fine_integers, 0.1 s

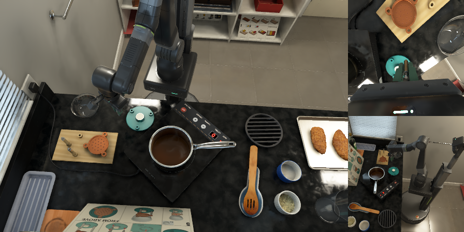R 459 -129 144, 0 -1 -100, -42 -91 1, 13. Base. Camera 868 199 1010, -45 -9 -89, -24 97 3
45897,-12900,14402,30642,-6661,42,1311,0,0,0

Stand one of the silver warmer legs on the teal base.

42371,-7806,13206,30694,-6661,-67,0,6,18,0
